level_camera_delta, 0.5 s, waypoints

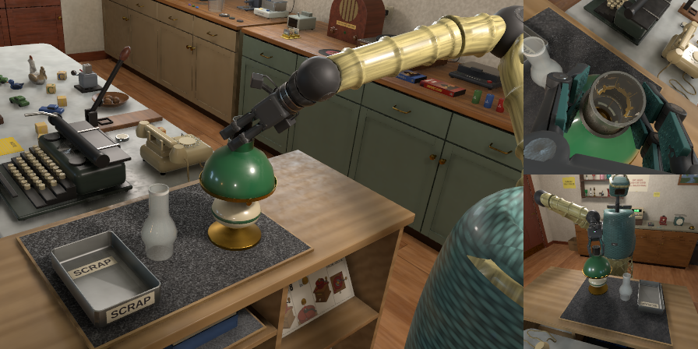R -12 460 1059, -64 70 32, 46 1 89, 58. Camera 742, 4 47 88, 100 -8 0

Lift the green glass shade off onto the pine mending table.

R509341510500502500487
